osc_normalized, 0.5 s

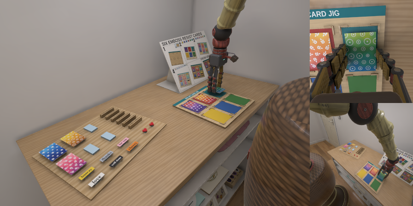R 534 -454 48, 0 0 -100, -5 -100 0, 59. Base. Camera 118 435 489, 61 -62 -49, -73 -68 -5

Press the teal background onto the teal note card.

[0.004, 0.007, -0.107, -0.006, -0.018, 0.000, 0.16, 0.000, 0.000, 0.000]
